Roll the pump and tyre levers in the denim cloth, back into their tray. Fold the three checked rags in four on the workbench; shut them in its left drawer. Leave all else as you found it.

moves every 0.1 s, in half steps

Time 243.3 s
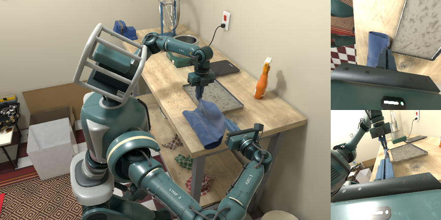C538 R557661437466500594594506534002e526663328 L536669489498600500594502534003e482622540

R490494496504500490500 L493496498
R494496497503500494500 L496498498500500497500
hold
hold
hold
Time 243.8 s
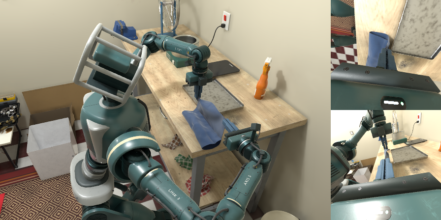C538 R555660436465500594594501535002e525663328 L535668489501600500594500534003e481621541

R497500500502500496500 L499500499
R493502498502500493500 L494502497501500499500
R490502496503500489500 L490502496
R486502494507500485500 L489502497502500496500
R482502493509500480500 L486502497502500496500
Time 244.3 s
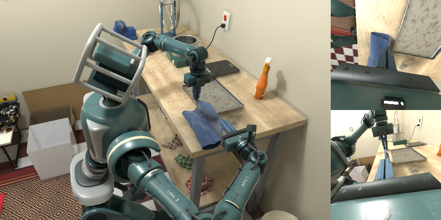C538 R553661436465500594594492534002e524663326 L533668488502600501594498534003e480621541

R479504492508500479500 L485500495502500496500
R480504494508500479500 L485502493502500496500
R482504493508500479500 L486504494502500496500
R480504491509500478500 L485504495503500494500
R479506492508500476500 L483502494503500494500
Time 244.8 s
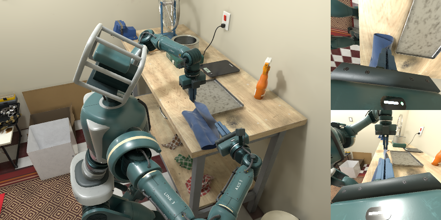C538 R547662433466500594589468532002e520664323 L529669486507600503594492534003e477620543

R480508494508500479500 L486504494502498496500
R483508494508500479500 L487506495502498496500
R482510493508500479500 L486508497502500496500
R482510493506500483500 L485506495502502496500
R483512494506500483500 L487506495502500496500
